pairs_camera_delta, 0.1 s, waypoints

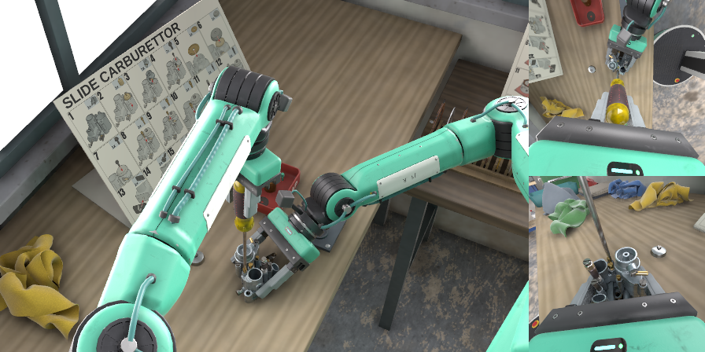R -25 180 1206, -73 68 4, -55 -63 55, 75. L -35 39 1024, -5 68 73, 69 55 -47, 31. Base. Camera 1053, -1 -65 -76

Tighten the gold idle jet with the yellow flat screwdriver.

R: position x=+0 y=+0 z=+1 rotation rx=-0.1 ry=+0.1 rz=+0.0 grip=-10 | L: position x=+0 y=+1 z=+0 rotation rx=-0.4 ry=+33.5 rz=+39.0 grip=-31 | base forward=+0 left=+1 turn_left=+0.0
